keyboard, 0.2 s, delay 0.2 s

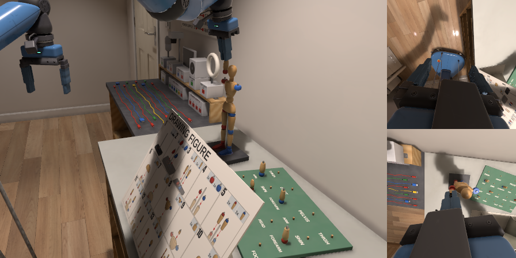R 116 187 1022, 20 97 17, 64 0 -77, 5. L -413 264 845, 0 100 0, 100 0 -1, 94. Base. Camera 1325, 1 41 91, 100 -3 0

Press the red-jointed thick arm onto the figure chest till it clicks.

R> a1 f4 x4
